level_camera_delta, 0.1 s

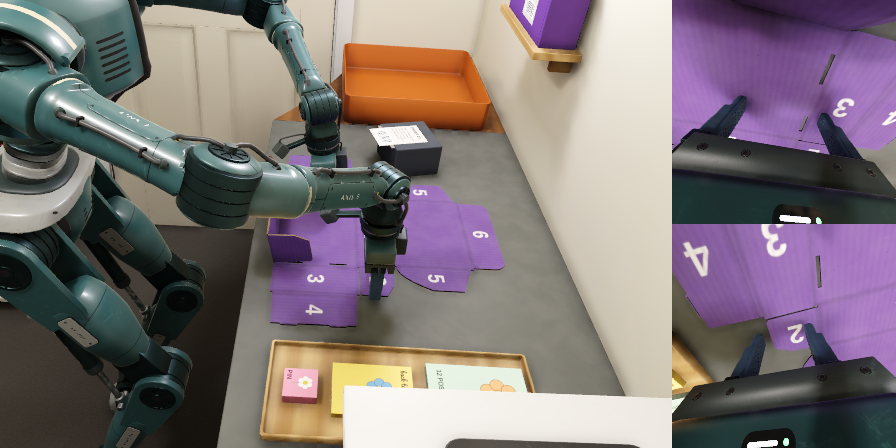R 114 715 770, 3 100 8, 1 -8 100, 56. L 32 723 1018, 14 99 -1, 3 0 100, 100. Base. Camera 738, 4 61 79, 100 -7 0

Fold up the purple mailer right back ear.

R501502500500500501500 L499514501499501501501
